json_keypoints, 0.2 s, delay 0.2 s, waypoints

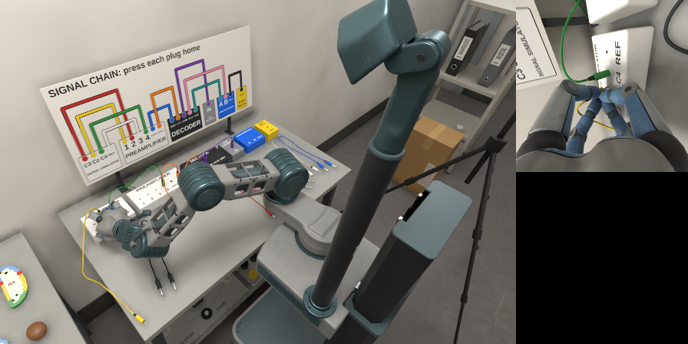R 635 429 72, 89 6 -45, -32 79 -53, 8, tips 0 -16 155, 8 0 152, 0 11 154, -11 0 154. Base. Camera -173 575 965, 48 -54 -70, -71 -70 6
{"arm": {"points": [528.1, 421.6, 126.3, 639.4, 417.8, 79.5, 630.6, 439.6, 65.0], "thumb": [0.0, -16.1, 155.1], "index": [7.8, 0.0, 152.4], "middle": [0.0, 10.6, 153.8], "ring": [-11.4, 0.0, 154.1]}, "base": [0.0, 0.0, 0.000]}

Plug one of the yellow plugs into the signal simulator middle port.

{"arm": {"points": [528.7, 420.7, 122.2, 638.5, 419.5, 72.8, 632.1, 435.4, 62.4], "thumb": [0.0, 7.0, 140.2], "index": [-19.3, 0.0, 130.1], "middle": [0.0, -20.1, 129.6], "ring": [20.3, 0.0, 129.1]}}
